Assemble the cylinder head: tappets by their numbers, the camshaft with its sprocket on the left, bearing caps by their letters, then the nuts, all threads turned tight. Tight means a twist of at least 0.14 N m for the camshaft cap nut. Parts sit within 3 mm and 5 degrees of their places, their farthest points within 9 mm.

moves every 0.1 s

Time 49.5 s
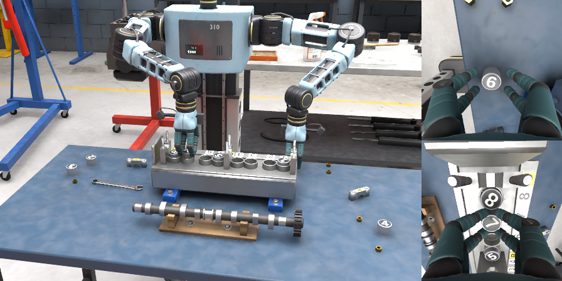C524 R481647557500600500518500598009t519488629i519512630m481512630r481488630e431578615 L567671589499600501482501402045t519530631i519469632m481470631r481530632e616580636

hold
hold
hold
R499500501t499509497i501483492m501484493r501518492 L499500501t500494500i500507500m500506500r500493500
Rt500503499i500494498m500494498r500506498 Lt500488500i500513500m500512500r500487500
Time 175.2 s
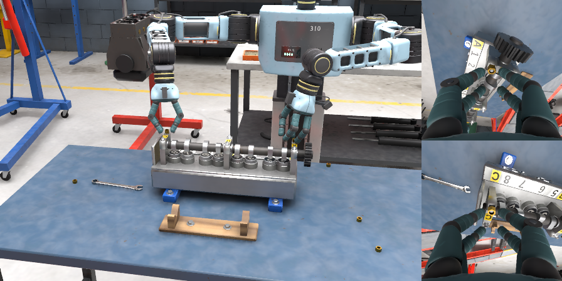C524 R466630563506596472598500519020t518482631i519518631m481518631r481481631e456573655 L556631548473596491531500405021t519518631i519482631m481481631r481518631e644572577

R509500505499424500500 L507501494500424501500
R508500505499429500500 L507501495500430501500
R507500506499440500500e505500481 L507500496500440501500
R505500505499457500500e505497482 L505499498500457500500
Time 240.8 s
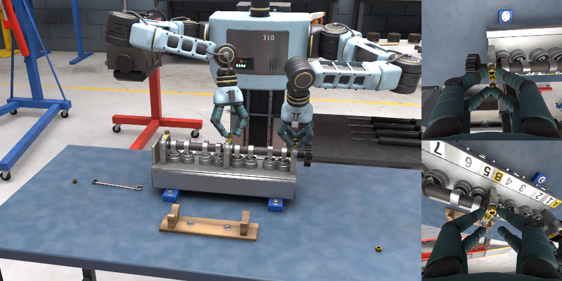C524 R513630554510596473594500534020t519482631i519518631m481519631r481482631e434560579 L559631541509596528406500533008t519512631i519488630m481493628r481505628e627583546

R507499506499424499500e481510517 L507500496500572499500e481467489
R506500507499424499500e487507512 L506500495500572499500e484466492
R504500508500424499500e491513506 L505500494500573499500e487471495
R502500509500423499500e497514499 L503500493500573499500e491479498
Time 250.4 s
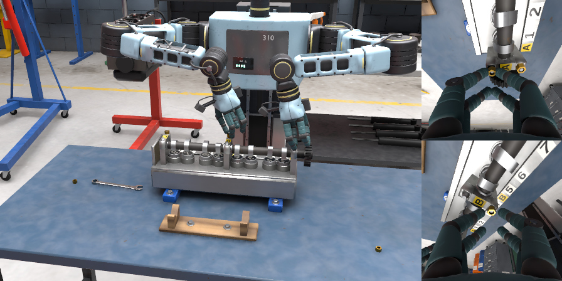C524 R516630559527596512459500591021t518482631i519518631m481518631r481482631e430567580 L561631536528596492527500596008t519512630i519488631m481494628r481506628e622570543

R497500506500448499500e514506486 L496498494500573500500
R498500504500467500500 L495498496499564500500
R499500503500482500500 L495498498499551500500
L497499499499533500500
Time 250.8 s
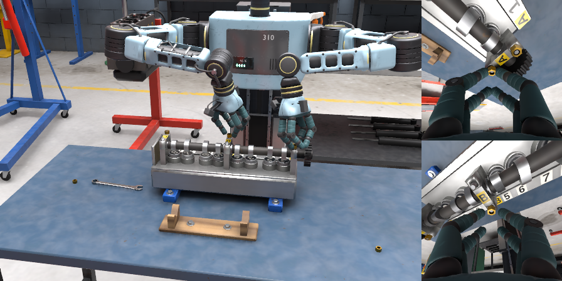C524 R515630561519595524422500563021t518482631i519518631m481518631r481482631e434568577 L559631534515595474587500550008t519512630i519488631m481494628r481506628e627569546

hold
hold
hold
hold
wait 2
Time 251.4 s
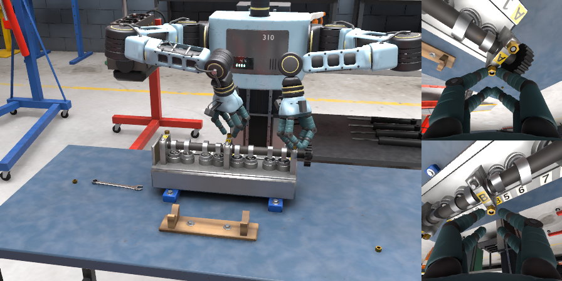C524 R514630561518595524422500562021t518482631i519518631m481518631r481482631e434568576 L559631534512595472591500541008t519512630i519488631m481494628r481506628e628569546

hold
R500500501
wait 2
R501500500500504500500t500504500i500496500m500496500r500504500 L501498502501488500500t500496499i500507497m500502499r500498499
R501500500500509500500 L503498503501473500500t500499500i500499500m500501500r500501500
R502500499500519500500t500504500i500496500m500496500r500504500 L504498505501454500500t500502500i500498500m500498500r500502500e483498492
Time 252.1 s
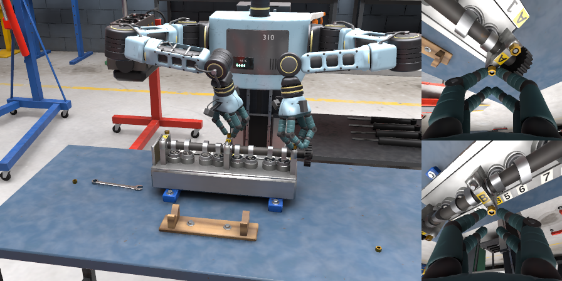C524 R515630561519595523425499566014t518485631i519515631m481515631r481485631e434568577 L560631534516596475584500555010t519513631i519487631m481493628r481507628e627569546

R502500498499530500500t500504500i500496500m500496500r500504500 L505497506500440500500t500504500i500496500m500496500r500504500
R503500496499546500500t500502499i500496499m500496499r500504499e488495512 L504498508500431499500m500496500
R503500495499560500500t500505498i500491497m500492497r500508497e488490514 L503498509500426499500r500503500
R502500494500569500500t500507497i500488495m500489495r500511495e489488514 L502499510500424499500i500497500m500495501r500504501
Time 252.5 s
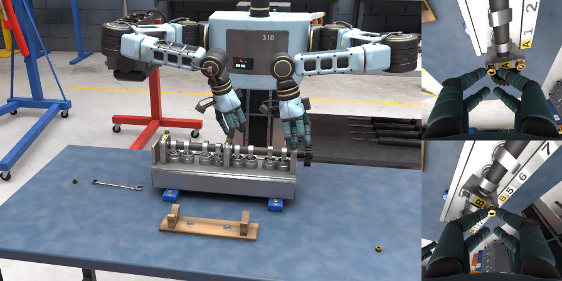C524 R516630559527596510466500594010t518487630i519513631m481509629r481490629e431567580 L561630536529596493526499597017t519517631i519484631m481489628r481511628e622569543

R502499493500573499500e491488512 L501499510500424500500t500501500m500494502r500506502
R500499493500574499500t501508497i500488495e497488507 L499499509500424500500m500494502r500506502
R498499493500575499500m500495498r500505498e501488502 L497500509500424500500t500501500m500495502r500505502
R497499493500575499500e508488495 L495500508500424499500
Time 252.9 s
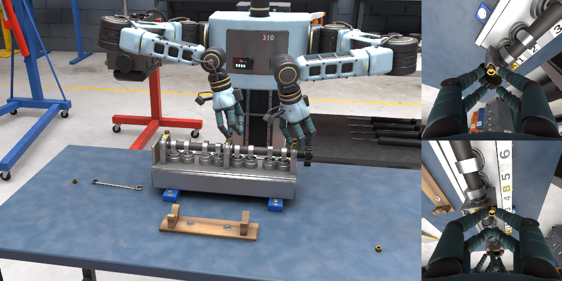C524 R515631556526596487544500590009t519488630i519513630m481506628r481494628e429563583 L561630540525596516446499584020t519518631i519482631m481483630r481517630e622571543

R495499494500576499500i500488495e515489489 L494499507500424499500r500502501
R494499495500576499500e520489484 L493499505500424500500
R493499497500576500500e524490480 L493499504500424500500m500499500
R492499498500576500500e529492478 L492500502500424500500
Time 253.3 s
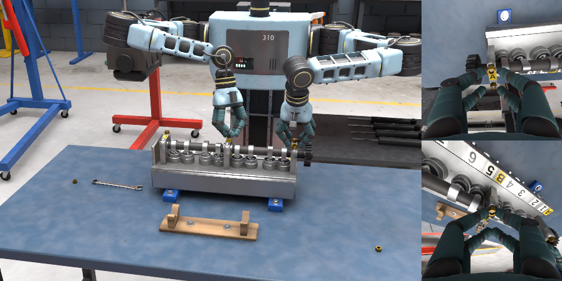C524 R513631554509596472595500530009t519488630i519513631m481506628r481494628e434560579 L558630541505596529402500517020t519518631i519481631m481482631r481518631e628572546

R492499500499576500500e531495477 L492500501501424500500
R492499502499576500500e530495479 L492499498501424500500
R492499504499575500500 L493499497501424500500
R493499505499575500500 L493499495500424500500
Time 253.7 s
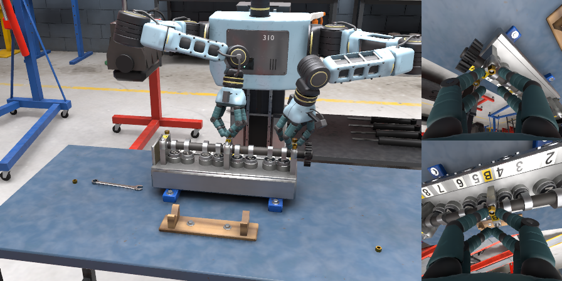C524 R510630554486596475587500451009t519488630i519513630m481506628r481494628e443558572 L555630541482596524420500439020t519518631i519481631m481482631r481518631e636573551

R494499506500575500500 L494499495500424500500
R495499507500576500500e519503489 L496499494500424501500e518496516
R496500508500576500500e514503492 L497499493500424501500
R498500509500576500500e509502495 L499499492500424501500
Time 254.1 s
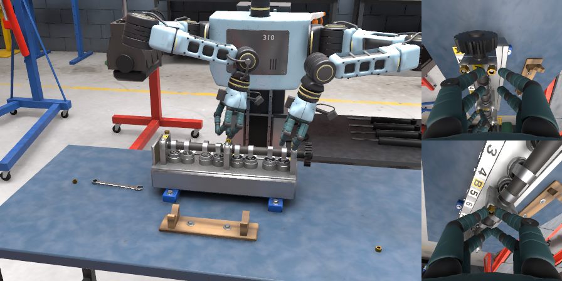C524 R508631557471596493524500403009t519488630i519512630m481506628r481494628e450559568 L554630538471596502491500400020t519518631i519481631m481482631r481518631e642572557

R499500510500576500500 L500500493501424501500
R501499509500576500500 L502500493500424501500
R503499509500576500500t499507497i501489495 L503501494500426501500
R504499508500575500500i501489495 L503500495500435501500e486496488
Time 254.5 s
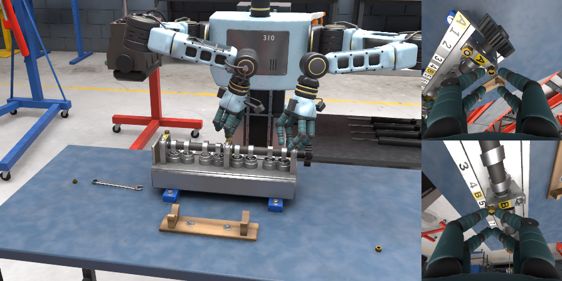C524 R509631560475595516445500416009t519488630i519512630m481506628r481494628e450561567 L555631535478596480566500425020t519518631i519481631m481482631r481518631e642571557

R505499507500573500500i502489495 L503500497500448501500e485494488
R505499505500564500500i502489495 L502500499500467500500
R505499504500551500500i502489495 L501499500500482500500
R503499503500533500500i502489495
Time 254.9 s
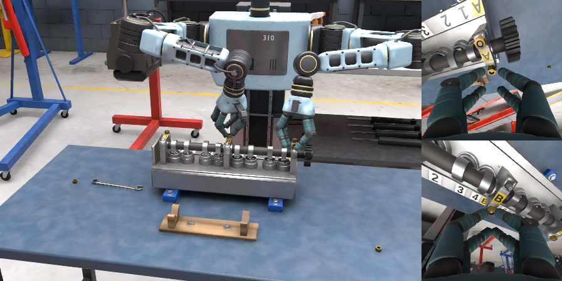C524 R511631561490595528405500469009t518487630i519512630m481506628r481494628e446562569 L556631534486595474589500454020t519518631i519481631m481482631r481518631e639570554

Ri502489495
Ri502489495
Ri502489495
Ri502489495
Ri502489495
Ri502489495
Ri502489495
Ri502489495
R499499502i502489495
Ri502489495
Ri502489495
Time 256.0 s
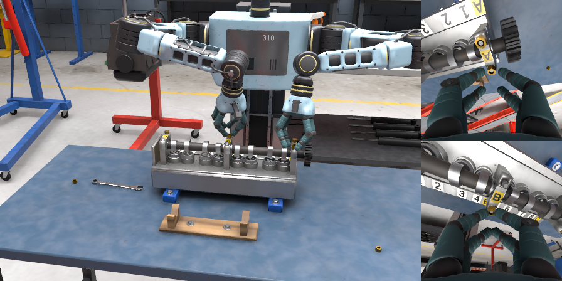C524 R511631562493595529402500478009t518487630i519512630m481506628r481494628e444562570 L556631534486596474589500455020t519518631i519481631m481482631r481518631e639570554

Ri502489496
Ri502489496
Ri502489496
Ri502489495
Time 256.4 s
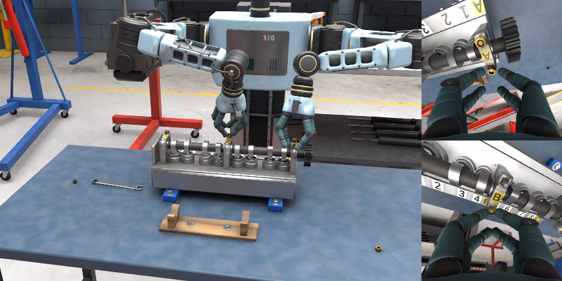C524 R511630562493595529402500478009t518488630i519512630m481506628r481494628e444562570 L556631534486596474589500455020t519518631i519481631m481482631r481518631e639570554

R498499501500494500500t500504499i501494498m500498499r500503499e503497499 L499500502499502500500t500496500i500505500m500504500r500495500
R497499501500482500500t500499500i500500499m500499500r500499500 L499500502500505500500
R495498500500464500500t500498500i500502500m500502500r500498500 L498500502500513500500t500496500i500505500m500504500r500495500
R494498498500447500500t500496500i500504500m500504500r500496500 L497500503500524500500t500496500i500504500m500504500r500496500
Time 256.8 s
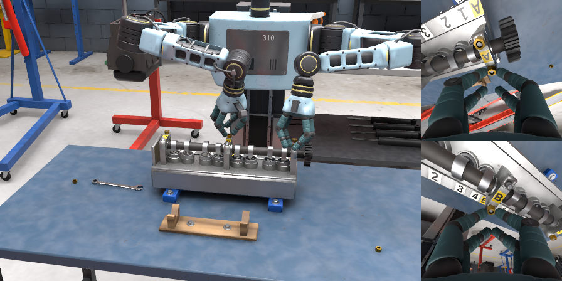C524 R510630561487595527410500457012t518485630i519513630m481507628r481492628e445561570 L555631534484595475585500448012t519514631i519486631m481485631r481513631e639570554

R494498496500435500500e517497492 L496500504500539500500t500498500i500504499m500503499r500496499
R495499494500428500500t500498500e513495494 L496500506500554500500t500495498i500509497m500508497r500492497
R496499494500425500500i500502500m500505501r500495501e511494496 L496499507499565500500t500492496i500513494m500511495r500488494
R497499493500424500500t500499500i500502500m500506502r500494502e507496498 L496499508499571500500
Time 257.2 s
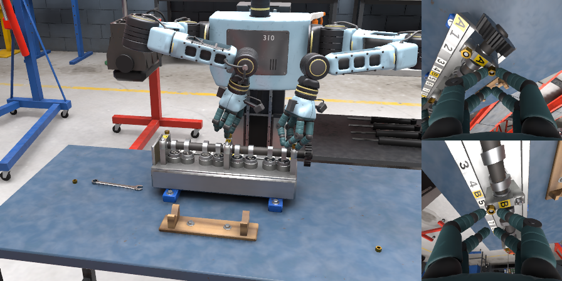C524 R508630559472596510465500406018t518483630i519517631m481512628r481488629e450560568 L554631536474596487544500410009t519512630i519488631m481493628r481506628e643571557

R498499493500424500500m500507502r500494502e500496501 L498499509499574501500t500492497i500513494m500507497r500493497
R500499493500424500500t500499501m500505502r500495502e496497503 L499499509500575501500i500513495m500506498
R502500493500424500500e490496506 L501499509500575501500
R504500493500424500500m500502501e484496509 L502499509500576500500
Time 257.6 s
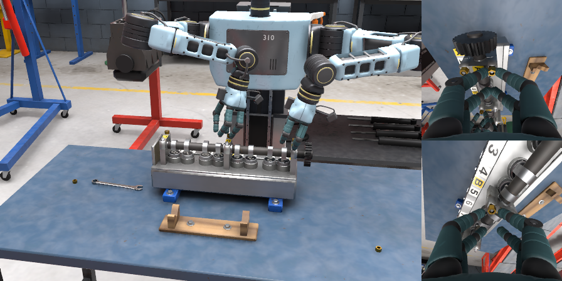C524 R508630556473596489536500407020t518482631i519518631m481517630r481483630e449559568 L554631538471596508476501403008t519512630i519488631m481493628r481505628e642572556

R505500494500424500500 L504499508499576501500
R506499496500424500500 L505499507499576501500
R507499498499424500500i500501500r500499500 L507499506500576501500
R508499499499424500500e471504520 L508499505500575500500
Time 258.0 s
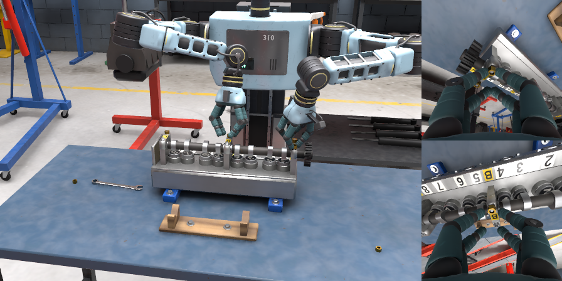C524 R511630554492596472596500473020t518482631i519518631m481518631r481482631e442559572 L556631541488595528408500461008t519512630i519488631m481493628r481506628e636573551

R508499501499424500500e468504523 L508499503500575500500
R508499502500424500500e471505523 L508499501500575500500
R508499504500424500500e473508522 L508499499500576500500
R507499506499424500500e478510519 L507499498499576500500
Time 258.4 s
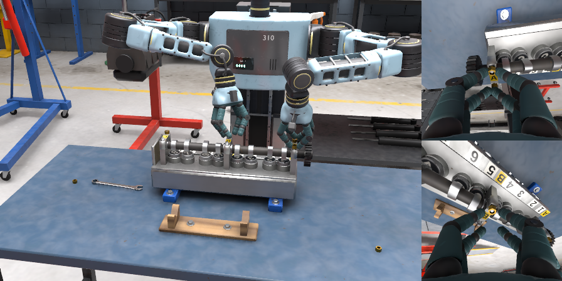C524 R514630554513596474590500543021t518482631i519519631m481518631r481482631e433560579 L559631541509595529405500531008t519512630i519488631m481493628r481506628e627573546

R506499507499424499500e483511515 L507499496499575500500
R505499508499424499500e489512509 L505499495500575500500
R504500509499424499500e494513503 L504499494500575500500
R502500509499424499500e502513496 L503499493500575500500
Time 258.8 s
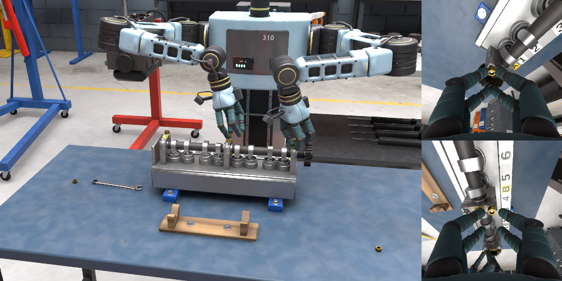C524 R516630557529596495520500598021t518482631i519519631m481518631r481482631e428564583 L561631539528596510467500594008t519512630i519488631m481493628r481506628e622572543

R500500510500423499500e508511490 L501499493500575500500
R498501510500423500500 L499499493500575500500
R498501509500429499500 L497499493500576500500e508492504
R497501507500441499500 L496499494500576500500
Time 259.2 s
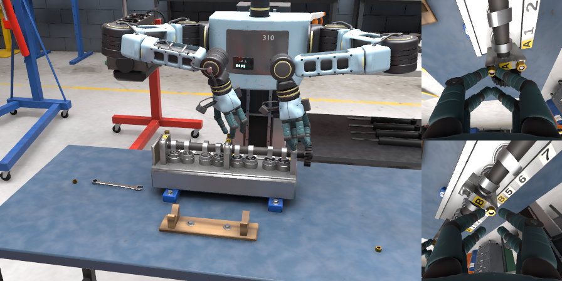C524 R515630560524596517443499582021t518482631i519519631m481518631r481482631e431567580 L561631536526596487546500589008t519512630i519488631m481493628r481506628e622570543

R498500505500458499500 L495499495499569500500
R498499503500475500500 L495499497499558500500
L496499498499542500500
hold
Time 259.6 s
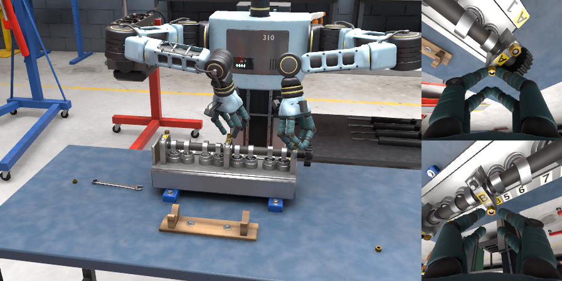C524 R514630561518595524422500563021t518482631i519519631m481518631r481482631e434569577 L559631534513595473589500546008t519512630i519488631m481493628r481506628e627569546

L499499500500511499500
hold
R500500501
L500499501500500500500
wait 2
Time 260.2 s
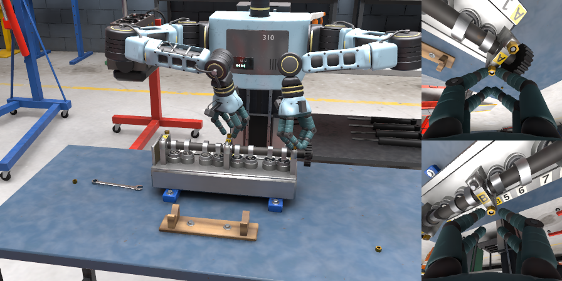C524 R514630561518595524422499562021t518482631i519519631m481518631r481482631e434569576 L559631534512595473591500541008t519512630i519488631m481493628r481506628e628569546

hold
R501500501
hold
hold
R500500501
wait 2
R500500501500503500500t500506500i500496500m500495500r500504500 L501499502500488500500t500496499i500507497m500503499r500497499
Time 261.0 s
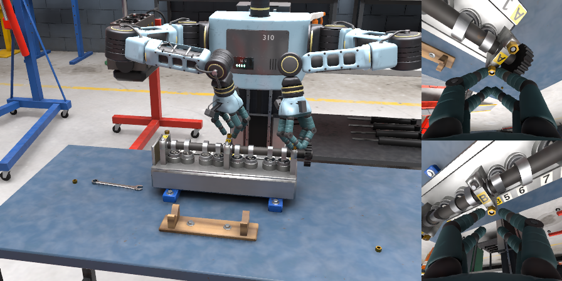C524 R515630561518595524422499562021t518482631i519519631m481518631r481482631e434569576 L559631534512595473591500541008t519512630i519488631m481493628r481506628e628569546

R501500500500508500500 L503498503500473500500t500499500i500499500m500499500r500499500
R501500499500519500500r500504500 L504498505500454500500t500502500i500498500m500498500r500502500
R502500498499531500500i500496500m500496500r500504500e491496509 L505498506500440500500t500504500i500496500m500496500r500504500
R502500497499547500500i500498500m500499500r500501500 L504498508500430500500t500504500i500496500m500496500r500505500e484501492
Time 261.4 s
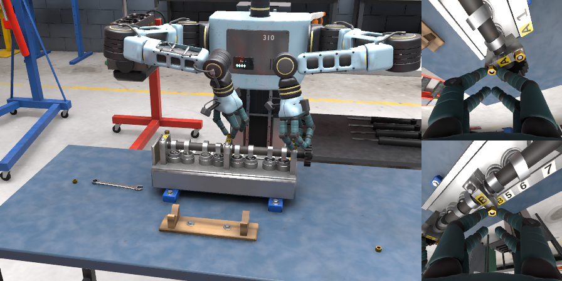C524 R515631560523596519437500578012t518487631i519515631m481513631r481486631e433569578 L561631535523596482562500579015t519515631i519485631m481490629r481508629e624569544

R503500496500560500500t500504498i500496498m500496498r500504498 L503498509500426500500t500503500
R502499494500569499500t500508497i500492497m500491497r500508497 L502498510500424500500i500497500m500496501r500505501
R501499493500573499500t500510496i500488495m500489495r500511495e491488512 L500499510500424500500m500495502r500506502
R500499493500574499500i500489496e497487507 L499500510500424500500t500501500m500495502r500506502
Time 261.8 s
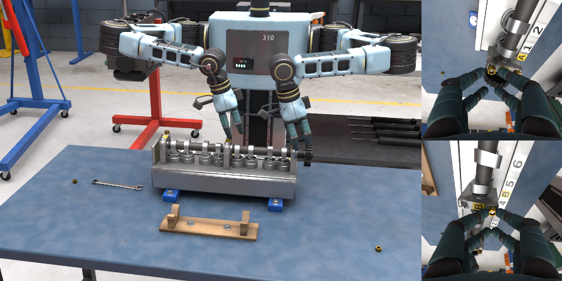C524 R516631557529596499505500600009t518489631i519514630m481506628r481493628e429566582 L561630538529596505484500599020t519517631i519482631m481486630r481514630e621570543

R498499493500575500500i500488495m500494497e502485501 L497500509500424499500m500496501r500505501
R497499494500575500500e509487494 L496500508500424499500m500497501
R495499494500576500500e513487489 L494499507500424500500r500502501
R494499496500576499500 L493499506500424500500
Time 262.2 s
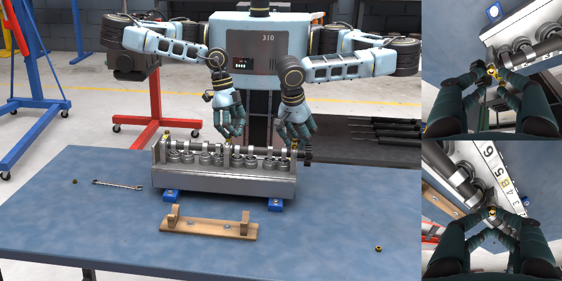C524 R515631555521596480569500573009t518489631i519514630m481506628r481493628e430562581 L560630541519596523423500564021t519518631i519481631m481483631r481517631e624572544

R493499497499576499500 L493499504500424500500m500499500
R493499498499576500500 L492500502501424500500r500501500e524500514
R492499500499576500500e531494477 L492500500501424500500
R492499502499576500500e532496478 L492499498500424500500
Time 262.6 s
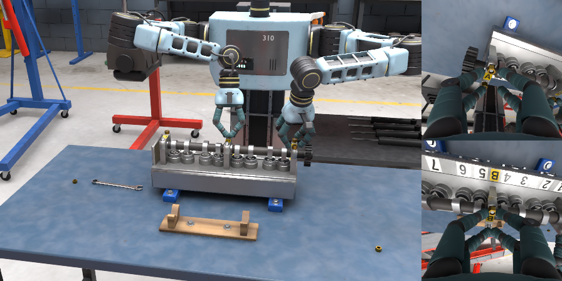C524 R511631554497596471599500489009t518489631i519514630m481506628r481493628e438560575 L556631541493596529403500476021t519518631i519481631m481482631r481519631e632572548

R492499503499575500500e530497481 L493499497500424500500
R493499505500575500500e528501483 L493499496500424501500
R494499506500576500500e523502486 L494499495500424501500
R495499507500576500500e519503489 L496499493501424501500
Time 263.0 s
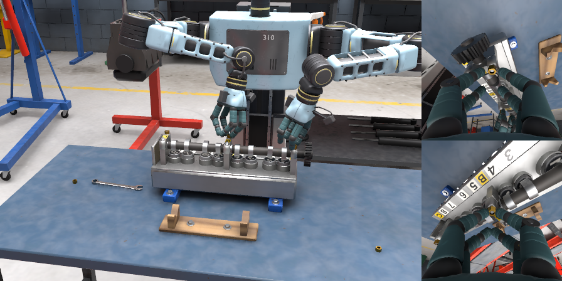C524 R509631555477596482560500420009t518489631i519513630m481506628r481493628e447559569 L554630539474596514452500412021t519518631i519481631m481482631r481519631e640572554

R496499508500576500500e514504492 L497499492501424501500
R498499509500576500500e508504495 L499500492501424501500
R499499509500576500500 L500500493500424501500
R501499509500576500500 L502500493500424500500
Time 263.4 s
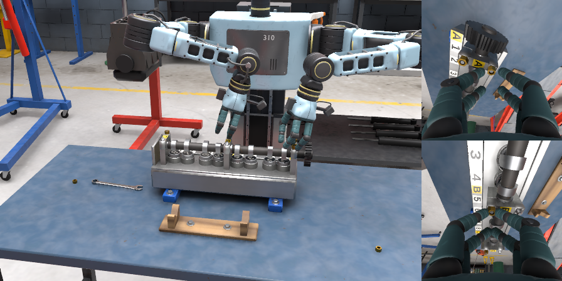C524 R508631558471596505483500401009t518488631i519513630m481506628r481493628e451560567 L554631536472596491531500405021t519518631i519481631m481482631r481519631e643571558

R503499508500576500500 L503500494500426500500
R504499508500576500500 L503500495500435501500
R505499506500574500500e485503507 L503500497500448501500
R505499505500565500500e484501508 L502500499500467501500
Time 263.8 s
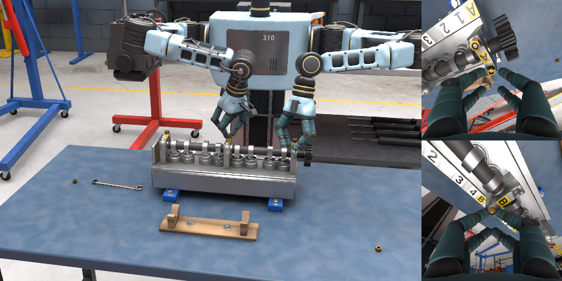C524 R510631561483595524417499444009t518488631i519513630m481506628r481493628e448562568 L555631534484595475584500446021t519518631i519481631m481482631r481519631e640570555

R504499504500552500500e486499508 L501500500500482500500
R503499503500533499500
R501499502500518499500
hold
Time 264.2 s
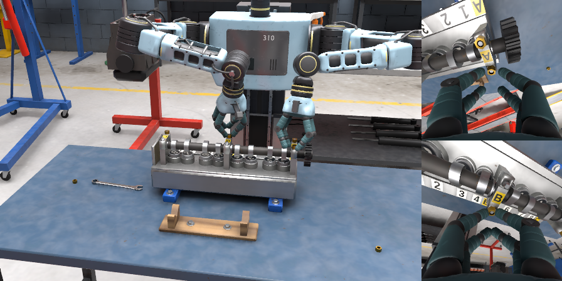C524 R511631562493596529403499477009t518488631i519513630m481506628r481493628e445562570 L556631534486595474589500455021t519518631i519481631m481482631r481519631e639570554

hold
hold
R499499501
R499499501500498500500t500507497i500492497m500496498r500504498 L499499502500501500500t499496500i500506500m500505500r500495500
R498499501500487500500t500502499i500497499m500499499r500501499 L499499502500504500500
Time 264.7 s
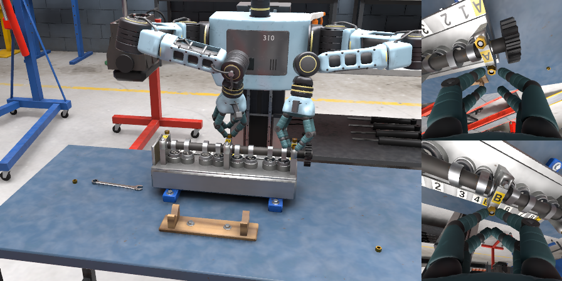C524 R511631562493596529402500478009t518488631i519513630m481506628r481493628e444562570 L556631534486595474589500455020t519518631i519482631m481482631r481518631e639570553

R496499500500473500500t500499500i500501500m500501500r500499500 L498500502500508500500t500496500r500495500
R494498499500455500500t500497500i500503500m500503500r500497500 L498500502500519500500t500499500i500502500m500501500r500499500
R494498497500440500500t500496500i500505500m500505500r500496500e514496493 L497500503500530500500t500497499i500507498m500505498r500494498
R494498496500431500500m500504500r500497500 L496500505499546500500t500493497i500511495m500510496r500489496
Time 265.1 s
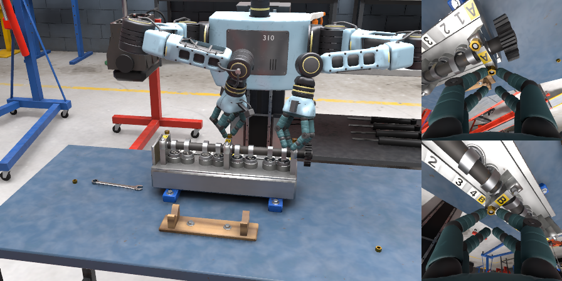C524 R509630561481596522424500435016t518484631i519516630m481509628r481490628e447562569 L555631534481596478577500437011t519514631i519487631m481488630r481512630e640571555

R495498494500426500500t500498500i500501500 L495499507499560500500t500492497i500514494m500513495r500487495
R496499493500425500500t500498500m500505501r500496501 L496499508499569500500e509503508
R498499493500424500500i500500501m500506502r500495502 L497499509500573500500m500506498e504502503
R499499493500424501500i500501501m500506503r500494503 L499499509500575501500t500492498e498502498
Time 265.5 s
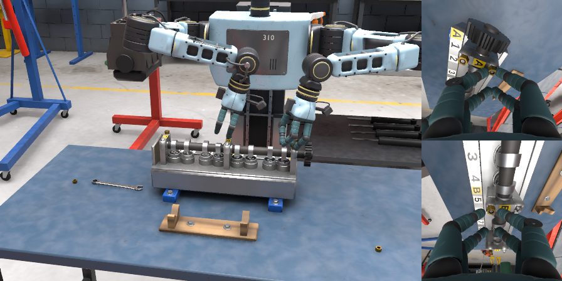C524 R508630558471596501495500400019t518482631i519517631m481514629r481486629e450561567 L553631537471596496516500401009t519513630i519488631m481494628r481506628e643572557

R501499493500424501500m500505502 L500499509500575501500e493500493
R503500493500424501500i500501500r500497501 L502499509500576501500
R504500493500424500500e482497511 L503499509499576501500
R506500495500424500500e477496514 L505499508499576500500
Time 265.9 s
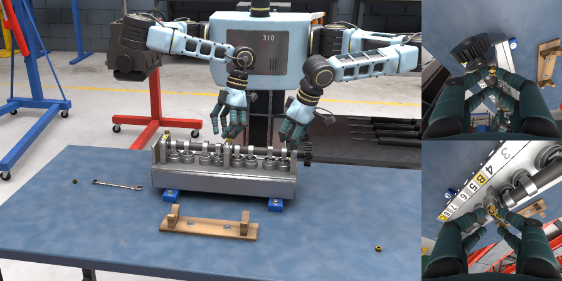C524 R509630555479596479570500429020t518482631i519518631m481518631r481482631e447560569 L554631540477595518439500421008t519513631i519488631m481494628r481506628e640572555

R507499496500424500500r500499500 L506499507500576500500
R508499498500424500500 L507499505500575500500
R508499500500424500500 L508499504500575500500
R508499502499424500500e469506523 L508499502500575500500
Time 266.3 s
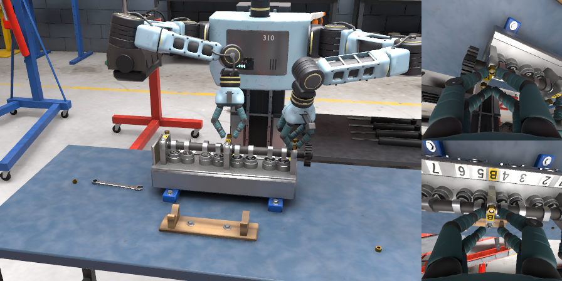C524 R512630553501596471600500504021t518482631i519518631m481518631r481482631e439560575 L557631542497595530400500490008t519513631i519488631m481494628r481506628e632573549

R508499504499424500500e471506523 L508499500500576500500
R508499505499424500500e474506521 L508499498500576500500
R507499506500424500500e479508517 L507499497500576500500
R505499507500424499500 L506499495500575500500
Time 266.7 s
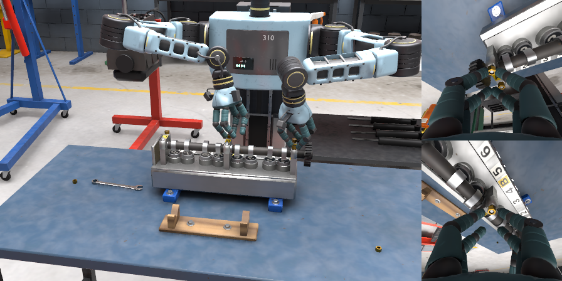C524 R515630555522596481565500576021t518482631i519518631m481518631r481482631e431562581 L560631541520595522425500566008t519512631i519488631m481494628r481506628e625572544

R504499508500424499500 L505499494500575500500e486493494
R503500509499424499500 L503499493500575500500
R501500510499424499500 L501499493499575500500
R500500510500423499500e509511488 L500499493499575500500
